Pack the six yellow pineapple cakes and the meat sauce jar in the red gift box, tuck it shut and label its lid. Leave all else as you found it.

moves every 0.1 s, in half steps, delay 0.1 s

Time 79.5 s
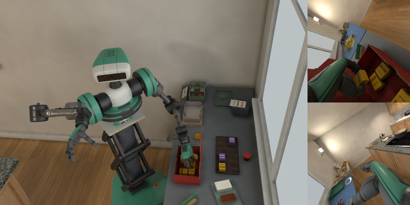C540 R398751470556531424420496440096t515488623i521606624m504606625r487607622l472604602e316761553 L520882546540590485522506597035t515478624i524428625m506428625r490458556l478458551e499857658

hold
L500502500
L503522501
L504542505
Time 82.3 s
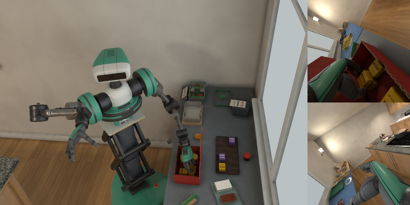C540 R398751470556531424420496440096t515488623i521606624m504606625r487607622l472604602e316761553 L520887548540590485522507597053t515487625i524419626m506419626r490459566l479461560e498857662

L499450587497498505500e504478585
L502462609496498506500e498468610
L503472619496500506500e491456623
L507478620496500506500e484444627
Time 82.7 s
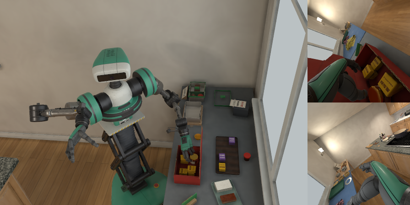C540 R398750470556531424420496440096t515488623i521606624m504606625r487607622l472604602e316761553 L520877565538591483520510597061t514491625i524415626m506415626r490459566l479461560e498851682

L515482617496500506500e470438623
L523486617496498508500e455436613
L529492617494498508500e440440601
L538494616494500508500e433446585
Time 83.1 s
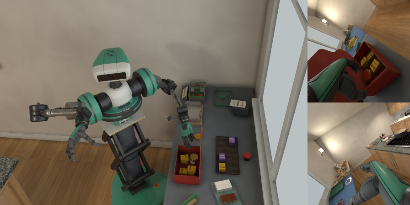C540 R398750470556531424420496440096t515488623i521606624m504606625r487607622l472604602e316761553 L522874586534592479520514597061t514492625i524415626m506415626r490459566l479461560e493842700

L548498615494500508500
L561500611495500510500e436482537
L572506605496500514500e452510509
L586508584497502518500
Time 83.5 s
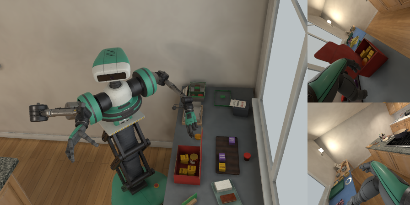C540 R398750470556531424420496440096t515488623i521606624m504606625r487607622l472604602e316761553 L532873610527593475520520596061t514492625i524415626m506415626r490459566l479461560e478835714

L602508555500502521500
L611508510503504522500
L606510464507504521500
L590510427509502516500
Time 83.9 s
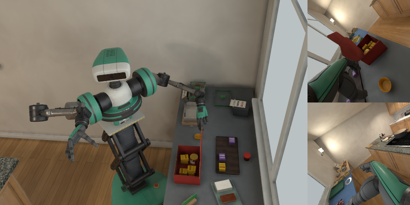C540 R398750470556531424420496440096t515488623i521606624m504606625r487607622l472604602e316761553 L551875618512596474519523595062t514492625i524415626m506415626r490459566l479461560e494834706

L572508405510500511500e621458425
L556506400509500508500
L545506404508500506500
L535508407508498504500
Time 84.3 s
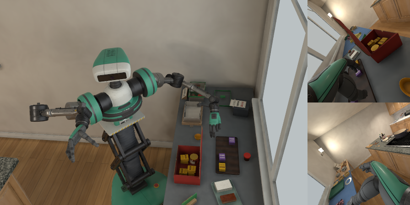C540 R398751470556531424420496440096t515488623i521606624m504606625r487607622l472604602e316761553 L564877600503598481519518597062t514492625i524415626m506415626r490459566l479461560e515827690

L528510398508498504500e533538393
L522512386508498504500e522550373
L514514376508500504500e517538364
L507516374507500502500e514516367
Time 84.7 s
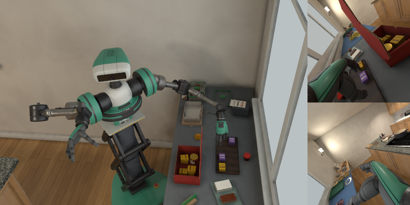C540 R398750470556531424420496440096t515488623i521606624m504606625r487607622l472604602e317761553 L570879583500599486517513598062t514492625i524415626m506415626r490459566l479461560e520832673

L497522375507500502500
L492528383507500502500
L489532409
L489534439503500497500
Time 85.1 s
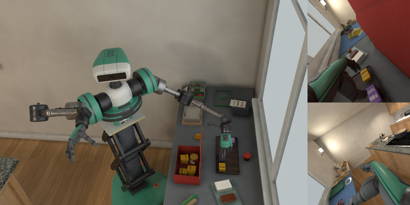C540 R398751470556531423420496440096t515488623i521606624m504606625r487607622l472604602e316761553 L571883557497600493517508598062t514492625i524415626m506415626r490459566l479461560e521833642

L492524469
L494510487
hold
hold
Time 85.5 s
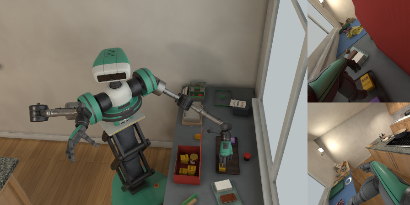C540 R398751470556531424420496440096t515488623i521606624m504606625r487607622l472604602e316761553 L569887552498600494517507598062t514492625i524415626m506415626r490459566l479461560e520833638

hold
hold
L501518496500498500500
L502536493
L500546494500498500500
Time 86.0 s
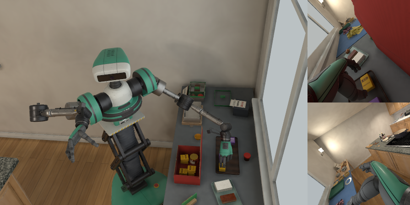C540 R398750470556531424420496440096t515488623i521606624m504606625r487607622l472604602e316761553 L569888551499600493517507598062t514492625i524415626m506415626r490459566l479461560e520834638

L501544496t501497500i500502500m500503500
L499540498t501491500i500508500m500509500
L500534500t500488500i500511500m500512500
L500520500t500499500i500500499m500501500
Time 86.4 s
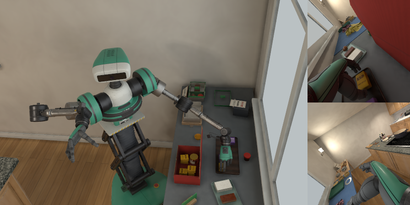C540 R398751470556531424420496440096t515488623i521606624m504606625r487607622l472604602e316761553 L570897550499600493516507598055t515488625i524418626m506418626r490459566l479461560e518834633

Lt500496499i500500499m500501499r500500499l500500499
Lt501491499i499502500m500503499r500500497l501500497
Lt501489499i499505500m500505499
Lm500505499r500500497l501499497
